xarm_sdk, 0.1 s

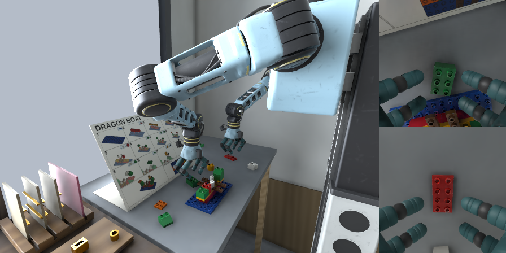R 327 -247 35, 0 0 -100, -36 -93 0, 40, tips 19 -28 112, 19 28 112, -19 28 112, -19 -28 112. L 378 63 35, 0 0 -100, -26 -96 -1, 41, tips 19 29 113, 19 -29 113, -19 -28 112, -19 27 112. Base. Camera 11 646 421, 52 -81 -26, -84 -54 0
right.set_servo_cartesian([326.7, -246.7, 34.8, -179.9, 0.1, -20.8])
right.set_gripper_position(306)
right.move_thumb(18.6, -28.3, 112.5)
right.move_index(18.6, 28.1, 112.4)
right.move_middle(-18.6, 28.0, 112.2)
right.move_ring(-18.6, -27.8, 112.1)
left.set_servo_cartesian([377.8, 63.4, 34.5, -179.7, 0.0, -15.3])
left.set_gripper_position(312)
left.move_thumb(18.6, 28.5, 112.7)
left.move_index(18.6, -28.6, 112.8)
left.move_middle(-18.6, -27.9, 112.1)
left.move_ring(-18.6, 27.5, 112.3)
base.move(0.0, 0.0, 0.0)

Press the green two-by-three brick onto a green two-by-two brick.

right.set_servo_cartesian([328.3, -248.7, 33.7, -180.2, 0.0, -21.9])
right.set_gripper_position(305)
right.move_thumb(18.5, -29.1, 112.8)
right.move_index(18.6, 28.9, 112.6)
right.move_middle(-18.6, 28.6, 112.3)
right.move_ring(-18.6, -27.6, 112.0)
left.set_servo_cartesian([377.9, 63.9, 34.4, -179.7, 0.0, -15.3])
left.set_gripper_position(313)
left.move_thumb(18.6, 28.4, 112.7)
left.move_index(18.6, -29.0, 112.6)
left.move_middle(-18.6, -28.5, 112.2)
left.move_ring(-18.6, 27.7, 112.3)
base.move(-0.1, 0.0, 0.0)
